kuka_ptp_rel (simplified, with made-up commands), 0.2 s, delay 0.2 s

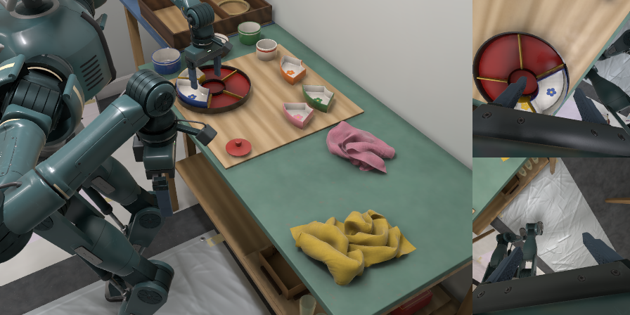R joints 149 88 -125 126 -74 109 -140, 303 -371 329, 0 0 -100, 0 -100 0, 110. L joints 86 68 -103 121 -100 76 6, 367 287 119, 0 0 -100, -74 -67 0, 87. Torso joints 422. Base. Camera 411 -1023 994, 2 73 -68, 100 -6 -3

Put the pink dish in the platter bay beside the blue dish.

R: PTP_REL {A1 0.05, A2 -0.06, A3 0.05, A4 0.11, A5 0.09, A6 0.02, A7 0.16}
L: PTP_REL {A1 -0.01, A2 0.13, A3 -0.01, A4 0.05, A5 -0.01, A6 -0.06, A7 -0.08}
SET_base({forward 30.7, left -6.5, turn_left -5.74})
